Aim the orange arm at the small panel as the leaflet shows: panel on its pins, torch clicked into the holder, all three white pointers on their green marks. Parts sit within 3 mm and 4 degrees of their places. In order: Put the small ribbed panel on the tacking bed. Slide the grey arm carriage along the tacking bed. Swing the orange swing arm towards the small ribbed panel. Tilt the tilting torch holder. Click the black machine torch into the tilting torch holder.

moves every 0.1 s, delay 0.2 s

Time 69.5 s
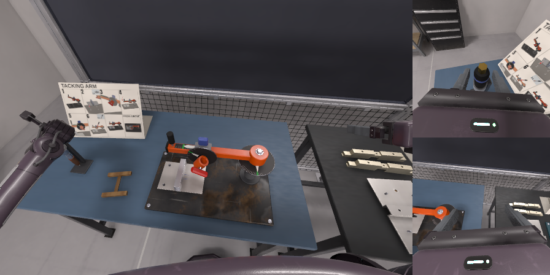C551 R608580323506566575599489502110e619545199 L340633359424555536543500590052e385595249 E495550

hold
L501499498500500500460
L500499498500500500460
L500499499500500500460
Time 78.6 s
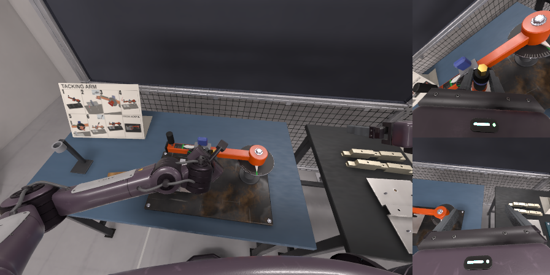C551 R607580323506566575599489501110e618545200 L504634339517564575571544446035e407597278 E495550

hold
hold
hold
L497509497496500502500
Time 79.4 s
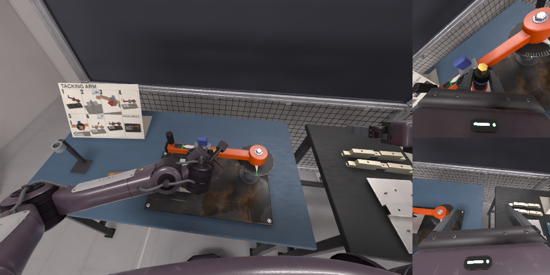C551 R607581324506566575599489502110e619545200 L503634339516565575571545446035e407596278 E495550

L498493497
hold
hold
hold
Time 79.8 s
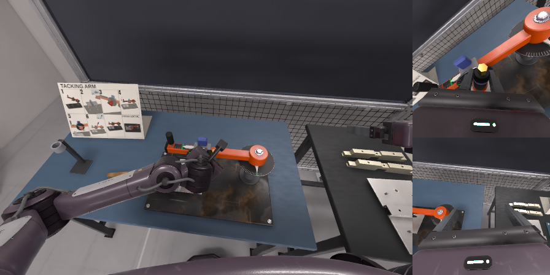C551 R607580323506566575599489502110e618545198 L503634338515566573571544445034e408599274 E495550

L499495497
L499498498501501501510
hold
hold
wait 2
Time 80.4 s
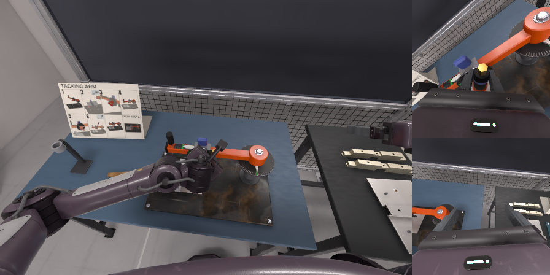C551 R607580323506566575599489501110e618545199 L503634338515566573571544445034e408599275 E495550

hold
L499499497
L497493491
L496486482500500500504
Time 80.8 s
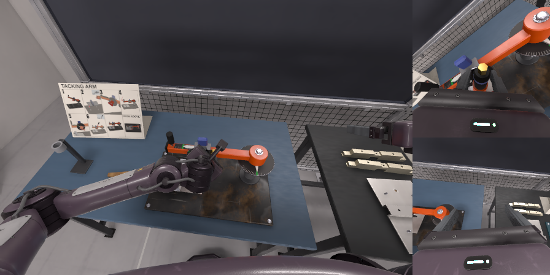C551 R607580323506566575599489502110e619545199 L503634338515566574571545445044e408599276 E495550

L498481471
L501482463500500500510
L509491458
L517501456500500500509
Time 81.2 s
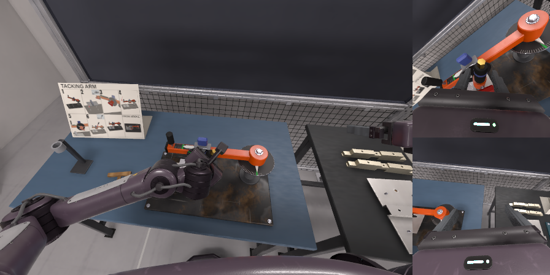C551 R607580323506566575599489502110e619545199 L503628331515566573570545445048e408603271 E495550

L520506460
L518508465500499501503
L513506474
L507503483500500500500
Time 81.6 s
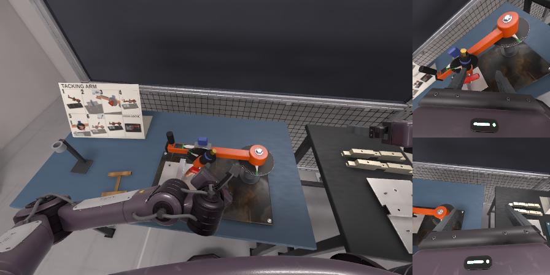C551 R607580324506566575599489501110e619545200 L509627313516566574570545445067e412603275 E495550

L502501491
hold
hold
hold
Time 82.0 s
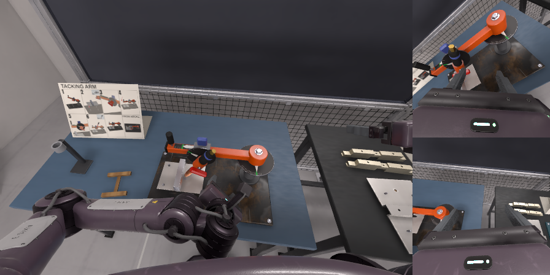C551 R607580323506566575599489502110e618545200 L513629305515566574570545445070e417603277 E495550

hold
hold
hold
hold
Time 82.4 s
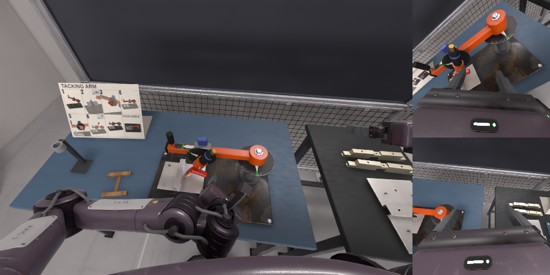C551 R607580323506566575599489502110e619545200 L513629305515566574570545445070e418603277 E495550

hold
hold
hold
hold
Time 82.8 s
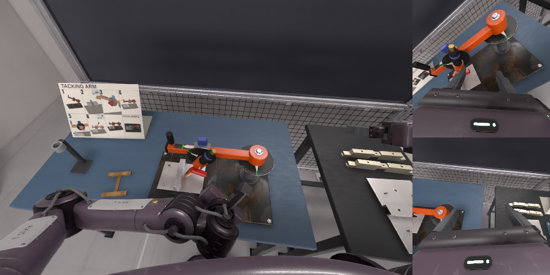C551 R607580323506566575599489502110e619545200 L513629305515566574570545445070e418603277 E495550

hold
hold
hold
hold
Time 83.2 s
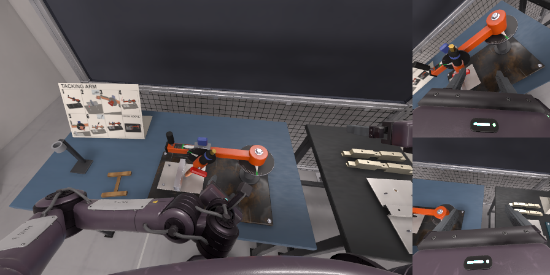C551 R607580323506566575599489502110e619545200 L513629305515566574570545445070e418603277 E495550

done
